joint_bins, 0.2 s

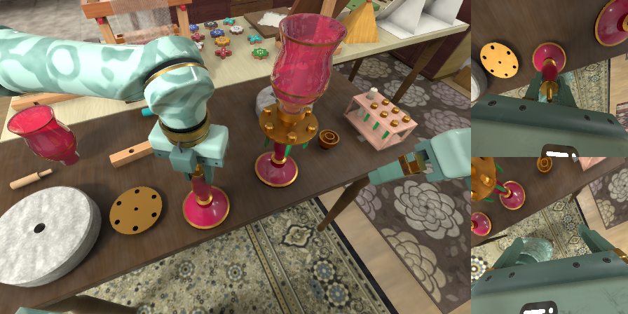R joints 83 66 -56 144 -137 119 18, 392 -239 216, 32 9 -94, 26 -97 0, 110. L joints 102 34 -93 124 -124 106 52, 393 105 142, 0 0 -100, -7 -100 0, 30. Torso joints 257. Base. Camera 173 9 507, 59 7 -80, 12 -99 0

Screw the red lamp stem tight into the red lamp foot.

128 128 128 128 128 128 128 255 137 128 117 129 136 115 52 1 128 128 128 128
